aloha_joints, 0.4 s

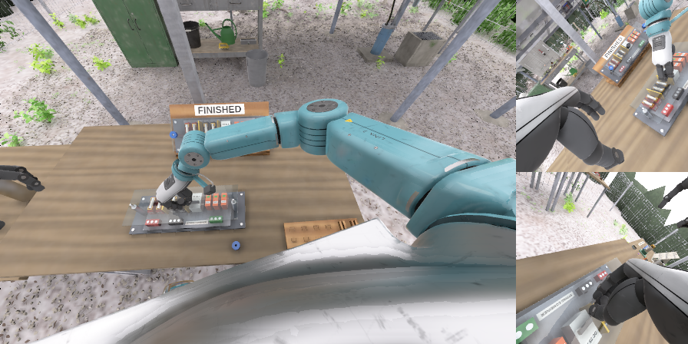R joints 75 4 -96 82 82 -45 -18, 379 136 88, 0 -1 -100, -6 100 -1, 12, tips 15 33 124, 21 57 125, 4 63 125. L joints 62 99 -58 119 101 -50 -11, 388 401 263, 1 0 -100, -87 50 -1, 66, tips 15 -6 124, 21 -88 125, 4 -87 125. Torso joints 384. Base. Head -18 57. Camera 110 -22 587, 52 -17 -84, -31 -95 0
[1.081, 1.726, -1.021, 2.081, 1.755, -0.880, -0.190, 0.69, 0.015, -0.006, 0.124, 0.021, -0.088, 0.125, 0.004, -0.087, 0.125, 1.301, 0.063, -1.675, 1.429, 1.430, -0.789, -0.307, 0.12, 0.015, 0.033, 0.124, 0.021, 0.057, 0.125, 0.004, 0.063, 0.125, 0.384, 0.000, 0.000, 0.000, -0.313, 0.993]

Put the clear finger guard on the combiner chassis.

[1.081, 1.726, -1.021, 2.080, 1.755, -0.880, -0.190, 0.55, 0.015, -0.012, 0.124, 0.021, -0.082, 0.125, 0.004, -0.077, 0.125, 1.297, 0.062, -1.676, 1.426, 1.428, -0.785, -0.310, 0.12, 0.015, 0.032, 0.124, 0.020, 0.057, 0.125, 0.004, 0.064, 0.125, 0.384, 0.000, 0.000, 0.000, -0.312, 0.993]
